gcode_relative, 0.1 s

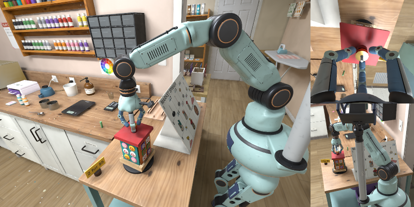R 522 294 221, 0 0 -100, 47 88 0, 38, tips 0 -27 147, 23 14 147, -24 14 147. Base. Camera 239 721 603, 33 -81 -49, -93 -35 -5

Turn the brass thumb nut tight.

G91 G1 X0.0 Y0.0 Z0.0 A0.0 B0.0 C10.8 S28.0
M100 (thumb) 0.0 3.0 0.0
M100 (index) -2.0 -1.6 0.0
M100 (middle) 2.6 -1.5 0.0
